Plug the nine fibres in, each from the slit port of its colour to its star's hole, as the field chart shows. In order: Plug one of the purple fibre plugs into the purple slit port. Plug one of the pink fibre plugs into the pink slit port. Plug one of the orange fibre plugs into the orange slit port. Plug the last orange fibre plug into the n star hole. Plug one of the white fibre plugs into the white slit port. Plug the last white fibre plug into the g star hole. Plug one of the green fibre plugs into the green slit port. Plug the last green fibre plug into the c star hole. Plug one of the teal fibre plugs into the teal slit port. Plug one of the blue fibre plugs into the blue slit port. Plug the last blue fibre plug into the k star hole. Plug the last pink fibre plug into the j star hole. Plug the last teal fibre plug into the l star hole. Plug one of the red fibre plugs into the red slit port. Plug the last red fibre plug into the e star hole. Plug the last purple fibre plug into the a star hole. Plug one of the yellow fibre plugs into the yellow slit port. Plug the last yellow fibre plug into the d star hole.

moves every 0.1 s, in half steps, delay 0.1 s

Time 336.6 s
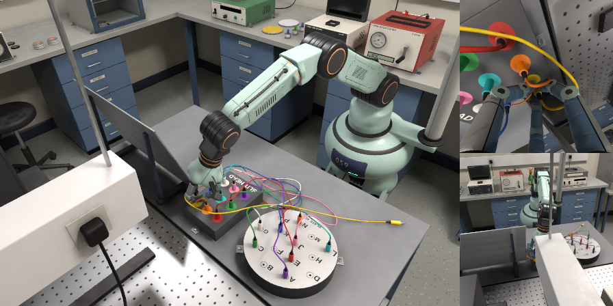C538 R468671417467594506407466517005t500490645i509505646m490507647e556590464

R497522500
R497524500
R496524501
R497518502
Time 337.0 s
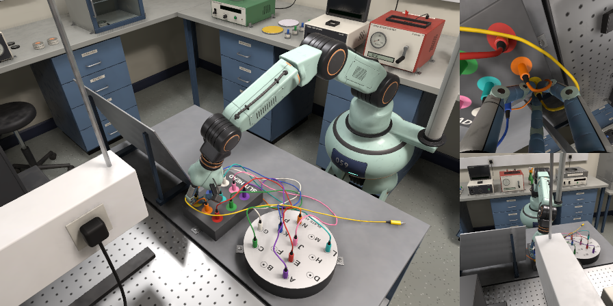C538 R469672417466594506407466517005t500490645i509505646m490507647e556591463

hold
R496512501
R496508501
hold
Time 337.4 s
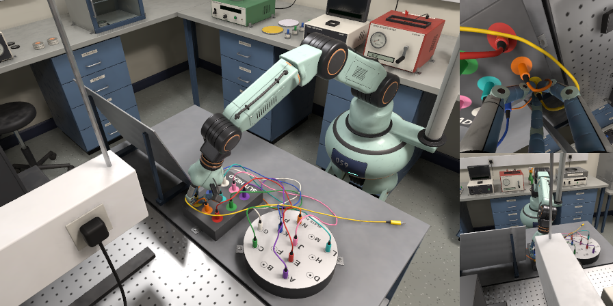C538 R469672417467594506407466516005t500490645i509505646m490507647e556591463

hold
Rt500506494i487493490m513492490
Rt500491497i507504499m493504499
hold
Rt500491497i507505499m493505499
Rt500490501i507505501m495504501
